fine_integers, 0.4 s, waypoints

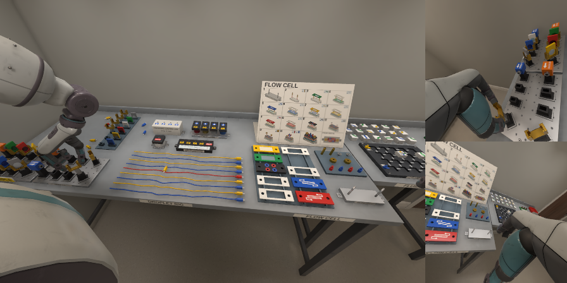R 629 -230 222, 0 0 -100, 100 0 0, 119, tips 21 -14 152, 30 130 154, 6 130 155. L 233 716 102, -1 2 -100, 98 -20 -1, 20, tips 22 -30 153, 23 -86 155, 9 -55 79. Base. Head 36 40. Camera 198 50 560, 62 45 -64, 59 -81 0
62911,-22992,22210,22210,22211,-2,11900,2132,-1357,15192,2993,12957,15361,576,13025,15452,23290,71560,10231,-24151,-19758,-137,1985,2174,-3026,15283,2256,-8592,15481,896,-5511,7944,0,0,0,6281,6995

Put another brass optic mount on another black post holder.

62884,-23001,22222,22206,22208,-5,11900,2125,-1353,15192,2996,12954,15362,572,13023,15453,23271,71562,9691,-24152,-19764,-140,457,2254,-3932,15109,2373,-7774,15249,897,-5514,7934,-10,2,4,6277,6995
